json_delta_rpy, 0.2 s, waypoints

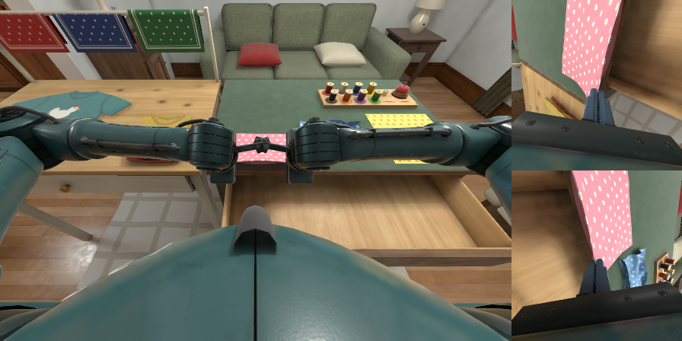R 419 -91 870, 56 0 -83, 83 0 56, 2. L 420 66 871, 57 0 -82, -82 1 -57, 2. Base. Head 0 52. Camera 104 0 1237, 62 0 -79, 0 -100 0

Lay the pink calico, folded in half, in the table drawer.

{"right": {"position": {"x": -9.7, "y": -8.0, "z": 26.8}, "rotation": {"roll": 0.0, "pitch": 7.5, "yaw": 0.0}, "grip": 0.00}, "left": {"position": {"x": -8.7, "y": -8.0, "z": 26.8}, "rotation": {"roll": 0.0, "pitch": 7.5, "yaw": 0.5}, "grip": 0.00}, "base": {"forward": 0.0, "left": -0.1, "turn_left": 0.0}}
